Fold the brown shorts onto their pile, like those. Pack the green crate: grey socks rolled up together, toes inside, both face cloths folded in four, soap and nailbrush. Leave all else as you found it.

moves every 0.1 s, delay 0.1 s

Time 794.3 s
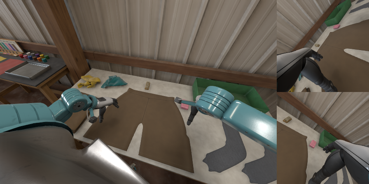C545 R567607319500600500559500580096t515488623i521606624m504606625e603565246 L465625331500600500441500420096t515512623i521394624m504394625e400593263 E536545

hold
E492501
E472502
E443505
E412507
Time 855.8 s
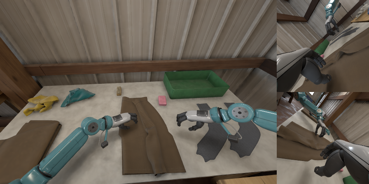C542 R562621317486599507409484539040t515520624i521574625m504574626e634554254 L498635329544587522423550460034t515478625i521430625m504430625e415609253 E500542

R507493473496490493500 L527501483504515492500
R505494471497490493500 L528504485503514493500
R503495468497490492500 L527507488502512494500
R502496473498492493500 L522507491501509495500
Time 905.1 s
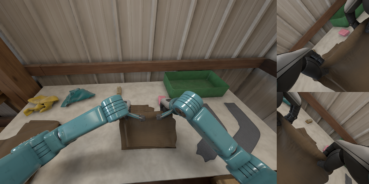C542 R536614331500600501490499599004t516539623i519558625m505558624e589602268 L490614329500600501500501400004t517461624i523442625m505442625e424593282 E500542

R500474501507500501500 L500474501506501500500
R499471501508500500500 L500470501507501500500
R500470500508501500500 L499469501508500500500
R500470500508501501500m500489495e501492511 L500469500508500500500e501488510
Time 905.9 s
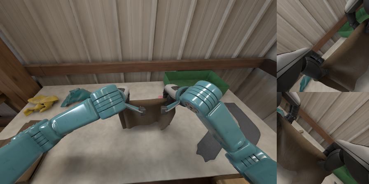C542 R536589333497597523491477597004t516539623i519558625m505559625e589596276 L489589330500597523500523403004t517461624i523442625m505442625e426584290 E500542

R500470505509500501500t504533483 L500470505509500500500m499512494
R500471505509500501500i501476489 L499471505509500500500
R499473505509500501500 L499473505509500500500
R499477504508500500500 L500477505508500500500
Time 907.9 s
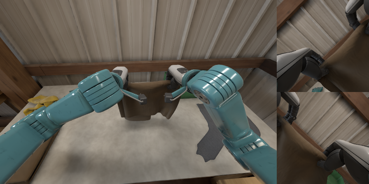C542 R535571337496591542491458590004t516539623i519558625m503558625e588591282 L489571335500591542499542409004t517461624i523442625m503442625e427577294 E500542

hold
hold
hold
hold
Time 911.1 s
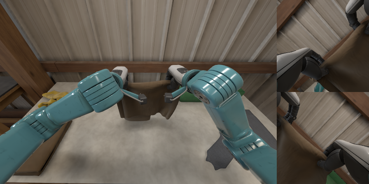C542 R535571337496591542491458590004t516539623i519559625m503558625e585591284 L489571335500591542499542409004t517461624i523442625m503442625e425577293 E500542

B506510563
B506511569
B507512574
B508513577
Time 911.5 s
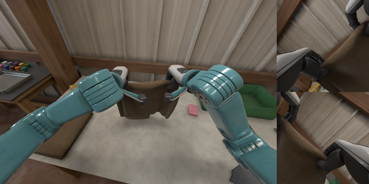C542 R535571337496591542491458590004t517539623i519559625m503558625e585590285 L489571335500591542499542409004t516461624i523442625m503442625e424577292 E500542

B508513579
B507513580
B507513580
B507513579
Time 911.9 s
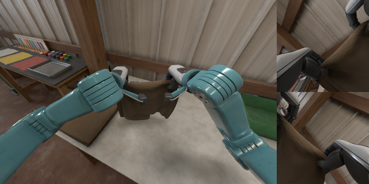C542 R535571337496591542491458590004t517539623i519559625m503557625e585590285 L489571335500591542499542409004t515461623i523442625m503442625e424577292 E500542

B507512577
B507512573
B507511569
B506510563
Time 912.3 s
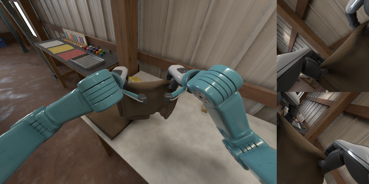C542 R535571337496591542491458590003t518539623i519559625m503557625e585590285 L489571335500591542499542409004t515461623i523442625m503442625e425577292 E500542

B506509556
B505508549
B504507541
B503505532
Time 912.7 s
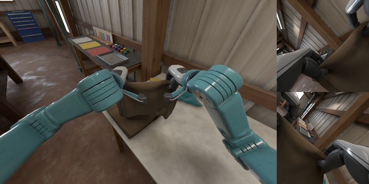C542 R535571337496591542491458590003t519539623i519559625m503557625e586590283 L489571335500591542499542409004t514461623i523443625m503441625e426577293 E500542

B502503523
B501502514
hold
hold
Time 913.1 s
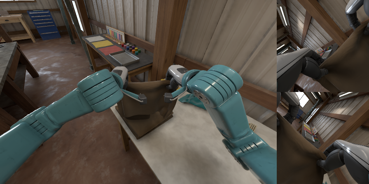C542 R535571337496591542491458590003t519539623i519559625m503557625e588591282 L489571335500591542499542409004t514461623i523443625m503441625e427577294 E500542

hold
hold
hold
hold
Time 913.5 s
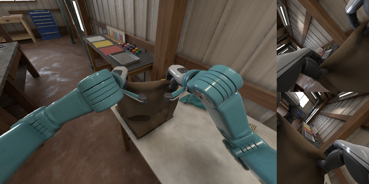C542 R535571337496591542491458590003t519539623i519559625m503557625e588591282 L489571335500591542499542409004t514461623i523443625m503441625e427577294 E500542

hold
hold
E499506
E499518
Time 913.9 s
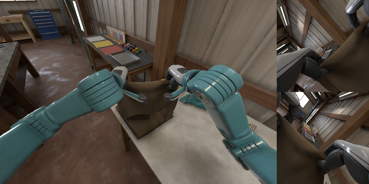C542 R535571337496591542491458590003t519539623i519559625m503557625e588591282 L489571335500591542499542409004t514461623i523443625m503441625e427577294 E500542

E500527
E500523
hold
hold
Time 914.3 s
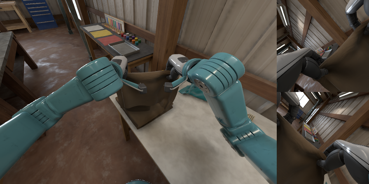C547 R535569338496591542491458590003t519539623i519559625m503557625e587589283 L489569336500591542500542409004t514461623i523443625m503441625e427575295 E500547

hold
hold
hold
hold
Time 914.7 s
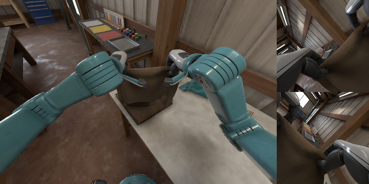C548 R535569338496591542491458590003t519539623i519559625m503557625e587588283 L489568336500591542500542409004t514461623i523443625m503441625e427575295 E500548

hold
hold
hold
hold
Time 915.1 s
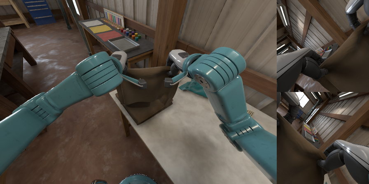C548 R535569338496591542491458590003t519539623i519559625m503557625e587588283 L489568336500591542500542409004t514461623i523443625m503441625e427575295 E500548

hold
hold
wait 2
R499500504 L499500502500499500500
R497500509501498500500 L498500506500498500500
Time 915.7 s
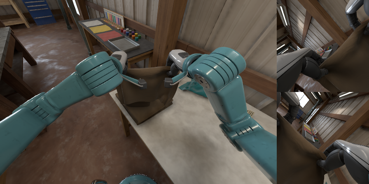C548 R535569338496591542491458590003t519539623i519559625m503557625e587588283 L489568336500591542500542409004t514461623i523443625m503441625e427575295 E500548

R495500517501496500500 L496499512501496500500
R493500524501495500500 L494499517501495500500
R491499531502495501500 L493500521501493500500
R490499535503494501500 L492500524501492500500
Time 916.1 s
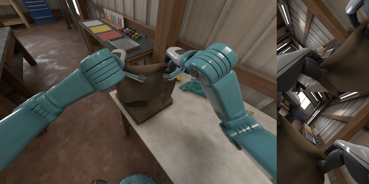C548 R533569346494590542486457589003t519540623i519559625m503556625e586587285 L487568341497590543505543410004t514461623i523443625m503441625e427574296 E500548

R490499536503493501500 L492500525501492500500
R489500536503492501500 L492499525501492500500
R488499537503492501500 L491499524502492500500
R488500537503493501500 L491499524502492500500
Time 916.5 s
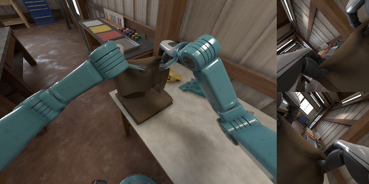C548 R528569362488589544477454586003t519540623i519559625m503556625e584584288 L484568352492590543516544411004t513461623i523443625m503441625e429572297 E500548

R488500537503493501500 L491500524501492500500e502493504
R488500536503492501500t501533483 L492501524501492500500
R487500536503491501500 L492501523501492500500
R486501536503491501500 L492501523501493500500
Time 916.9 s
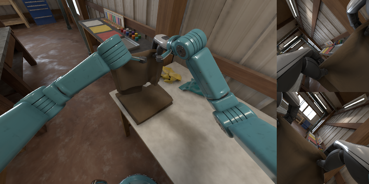C548 R523569377482587545469451582003t520540623i519559625m503556624e579579293 L480569362487589543526545415004t513461623i523443625m503441625e431569298 E500548

R486501536502492501500i501474488m501489495 L492501522501493500500
R486501536502492501500t500533482 L492501522501492500500
R486501536503491501500t500533482 L492501522502492500500
R486502536503491501500 L492501521501493501500
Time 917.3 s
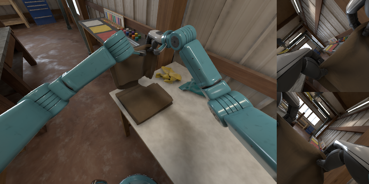C548 R517569392476586545460449576002t521540624i520559626m503556625e572570298 L476569372482589542535546418004t513461623i523443625m503441625e435567300 E500548

R486501533503492501500 L493501520501493501500
R488500528502493501500 L494501517501494500500
R492500519502495501500 L496501512501496500500
R495500512 L498500507501498500500
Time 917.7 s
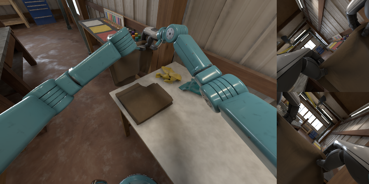C548 R512570404470585544453447570002t521540624i520559626m503555625e564560302 L473570379478588541542547422004t513461623i523443625m503441625e438565301 E500548

R498500506501499500500
L499499500
hold
hold
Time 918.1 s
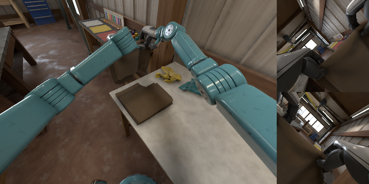C548 R510570407469584544451446568002t521540624i520559626m503555625e560555303 L473570381477588541543547423004t513461623i523443625m503441625e439565301 E500548

hold
hold
hold
hold
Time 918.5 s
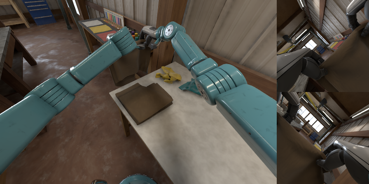C548 R510570407469584544451446568002t521540624i520559626m503555625e560555303 L473570381477588541543547423004t513461623i523443625m503441625e439565301 E500548

hold
hold
hold
hold
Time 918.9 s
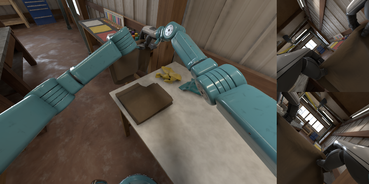C548 R510570407469584544451446568002t521540624i520559626m503555625e560555303 L473570381477588541543547423004t513461623i523443625m503441625e439565301 E500548

hold
hold
hold
hold
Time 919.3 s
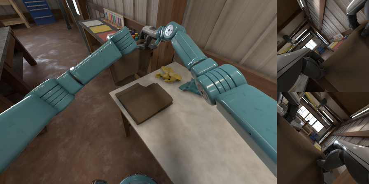C548 R510570407469584544451446568002t521540624i520559626m503555625e560555303 L473570381477588541543547423004t513461623i523443625m503441625e439565301 E500548

hold
hold
hold
hold
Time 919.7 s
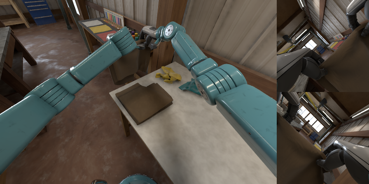C548 R510570407469584544451446568002t521540624i520559626m503555625e560555303 L473570381477588541543547423004t513461623i523443625m503441625e439565301 E500548

hold
hold
R502501498 L501502498
R503504496501501499500 L503504496
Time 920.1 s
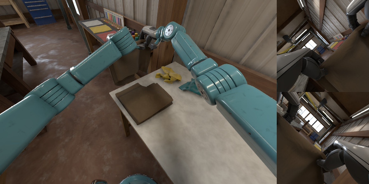C548 R510570407469584544451446568002t521540624i520559626m503555625e560556303 L473570381477588541543547423004t513461623i523443625m503441625e439565301 E500548

R506509492 L506509492e500503499
R508513489502502498500 L508513489500499500500
R510517486502503497500 L510517486
R511519484503503497500 L512519484
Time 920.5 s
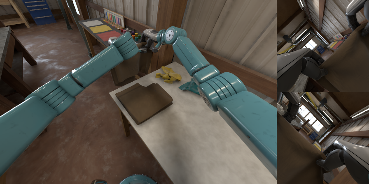C548 R513575404472584547451446568002t521540624i520559626m503555625e567566301 L475575377477588541544547423004t513461623i523443625m503441625e439568300 E500548

R511519483503503497500 L512519483
R511520483503502496500 L511519483
R511520483502502496500 L511519483501500501500
R512520484502503497500 L512520483
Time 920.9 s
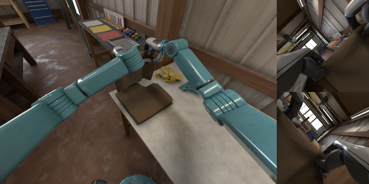C548 R518583397478583551451445568002t521540624i520559626m503555625e574577295 L480583371477588541544547424004t513461623i523443625m503441625e440574297 E500548

R512520484502502498500e516519485 L512520483
R512520484501502498500e516517485 L512520483
R512520483 L512519484
R512520483 L511520483
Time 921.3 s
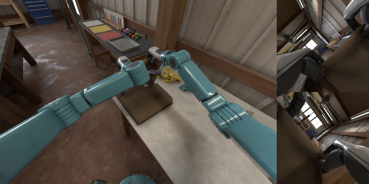C548 R523591390482583554452445568002t521540624i520559626m503555625e580585288 L485591364476588542543548424004t513461623i523443625m503441625e443580294 E500548

R512520484 L512519483
R512520484 L512519483501500500500e505509494
R512520484501500500500 L511519483
R512520484 L511519483
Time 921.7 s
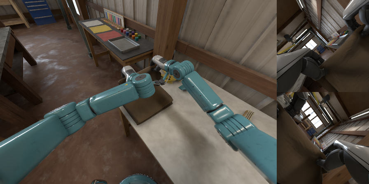C548 R527599384483583553452445569002t521540624i520559626m503555625e585590283 L490599358476587543543549424004t513461623i523443625m503441625e445583292 E500548

R512519483 L512520482500500501500
R512519483 L512519482
R513519483 L512519483
R513519483500499501500 L512518483501500500500
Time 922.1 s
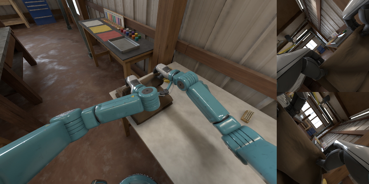C548 R533608376483582554452445568002t521540624i520559626m503555625e591596273 L495608349475587543543550424004t513461623i523443625m503441625e449589288 E500548

R513518483 L512518482
R512518483500499501500 L512518482501501500500
R513518483499499502500 L513518482e507507493
R513519482 L512518482e508504495
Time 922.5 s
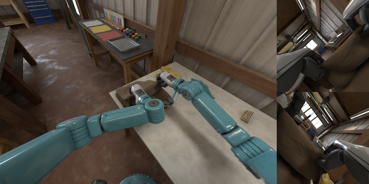C548 R538616368481582554452444568002t521540624i520559626m503555625e598598265 L500615342476586544542551425004t513461623i523443625m503441625e452593284 E500548

R513519482500499501500 L512517482501501501500e508505494
R513518482500499501500 L513517481e509507491
R513518483500499502500 L513518481e510508490
R513518483 L513518482500501500500
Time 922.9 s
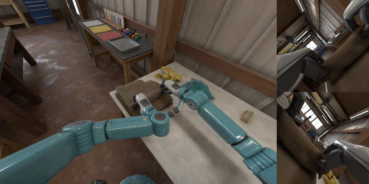C548 R543623361478582553452444567002t521540624i520559626m503555625e604599257 L506623335475585546540552425004t513461623i523443625m503441625e456595280 E500548

R512516484500499501500 L511516484
R510513486500499501500 L509514486
R507510490 L507510489
R504507494500500501500 L505506493
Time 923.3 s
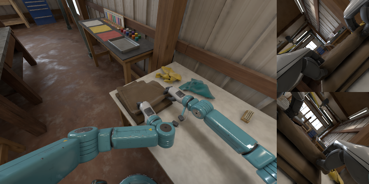C548 R548629355476581553452443566002t521540624i520559625m503555625e608598251 L510629328475585546540552425004t513461623i523443625m503441625e460598276 E500548

R502503498 L502502497501500500500
hold
Rt499534482
hold
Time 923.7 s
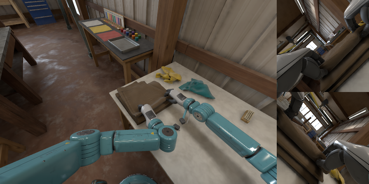C548 R548631354475581553453442566002t521540624i520559625m503556625e609598251 L511630327475585547540553425004t513461623i523443625m503441625e460598276 E500548

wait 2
R501499498 L501499497
R501498496 L501499495
R501498494 L501499494
R501499495 L500499495t507467483
R500498498t498525488i500480492m502493496 L500498498t506475489i497517493m501510496
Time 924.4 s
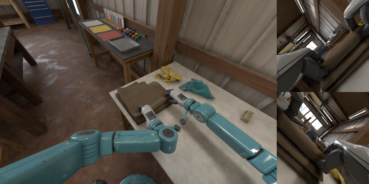C548 R549630352475581553453442567002t521540624i520559626m503555625e609598249 L511630325475585547540553425004t513461623i523443625m503441625e460599275 E500548

R499498501t495509497i500491497m501499499 L500498500t503492497i498506498m501504498
R499498502t494493500i500502499m501506500 L499498502t502506501i499496500m501497500
R498498502t493495500i498500499m500503500 L498498503t503505501i500498500m501499500
R498498502t494490500i499506500m500508500 L498498503t503510501i500492500m500494500
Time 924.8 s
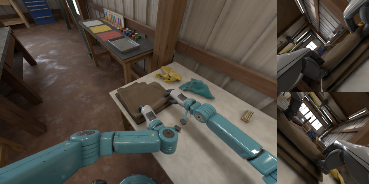C548 R549629352475581553453442567009t518536624i521559625m504559625e609598249 L511629326475585547540553425010t514465624i521441625m504440625e460598276 E500548

R498498503t496494500i499504500m500504500 L499498503t502506500i500496500m500497500
R499498503t497490500i500508501m500507501 L499498503t501509500i500493500m500493500
R499498502t500497500i501503500m500502500 L499498502t500502500i500498500m500498500
R498498502t501495500i501506500m500506500 L499498502t499505500i500494500m500494500
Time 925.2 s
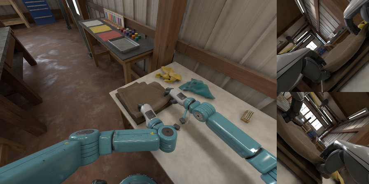C548 R548628353475581553453442567025t513526624i521566625m504566625e608598250 L510628327475585547540553425025t516474625i521434625m504434625e459598276 E500548

R498498502t502500500i500502500m500502500 L499498503t499501500i500498500m500498500
R498498502t501495500i500506500m500506500 L498498503t499505500i500494500m500494500
R499498502t501498500i500503500m500502500 L498498503t500502500i500498500m500498500
R499498502t500494500i500507500m500507500 Lt500506500i500494500m500493500
